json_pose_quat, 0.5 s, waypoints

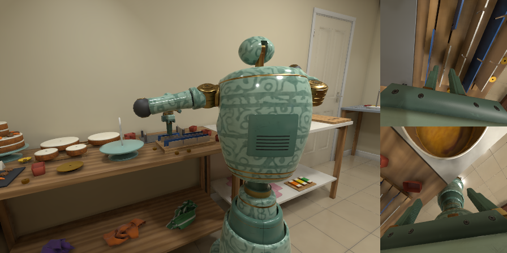R 348 6 1030, 0 0 -100, 0 -100 0, 110. L 286 486 931, 0 0 -100, -86 -51 0, 26. Base. Camera -807 244 1222, 97 10 -22, 9 -100 -3
{"right": {"position": [0.348, 0.006, 1.030], "rotation": [0.000, -1.000, 0.000, 0.000], "gripper": 0.110}, "left": {"position": [0.286, 0.486, 0.931], "rotation": [0.002, 0.869, -0.495, -0.001], "gripper": 0.026}, "base": [0.000, 0.000, 0.000]}

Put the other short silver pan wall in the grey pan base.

{"right": {"position": [0.349, 0.006, 1.030]}, "left": {"position": [0.286, 0.487, 0.887], "rotation": [-0.002, 0.871, -0.492, -0.002]}}
